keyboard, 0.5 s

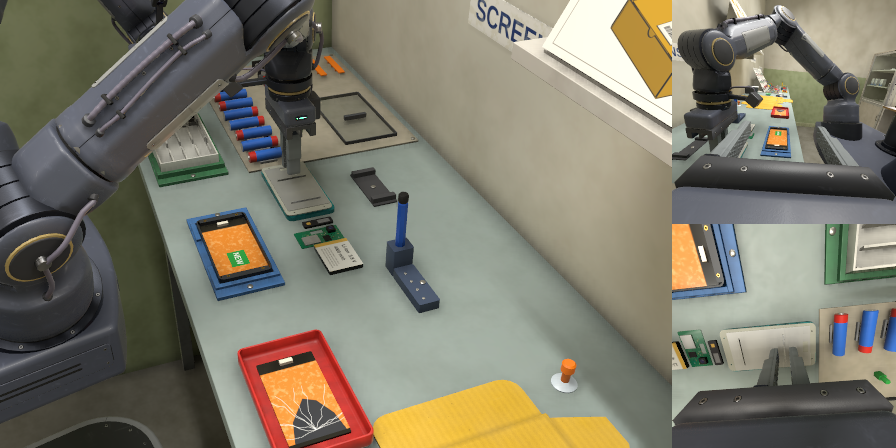R -65 599 1017, 0 100 0, -36 0 93, 15. L -237 477 1054, 37 0 -93, -93 0 -37, 94. Base. Camera 640, 1 58 82, 100 -1 0

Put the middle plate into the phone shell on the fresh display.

R> d2 f18 w1 e1
